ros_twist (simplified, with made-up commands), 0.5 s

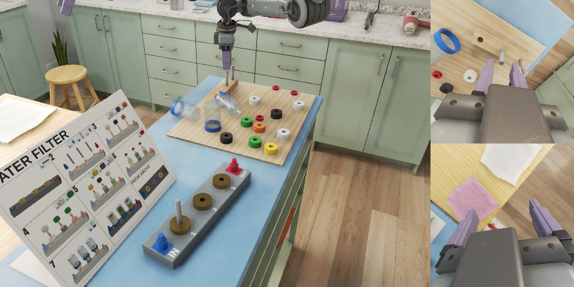R 429 -382 353, 46 -14 -88, -29 -96 0, 94. L -15 -117 119, 0 0 -100, -75 -66 0, 32. Base. Camera 839 780 638, -54 -61 -58, -74 67 -1

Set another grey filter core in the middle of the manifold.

right_twist: {linear: {x: 0.000, y: 0.000, z: 0.000}, angular: {x: 0.00, y: 0.00, z: 0.00}}
right_gripper: {position: 0.094}
left_twist: {linear: {x: 0.001, y: 0.002, z: -0.076}, angular: {x: -0.01, y: -0.01, z: 0.00}}
left_gripper: {position: 0.032}
cmd_vel: {linear: {x: 0.000, y: 0.000}, angular: {z: 0.000}}
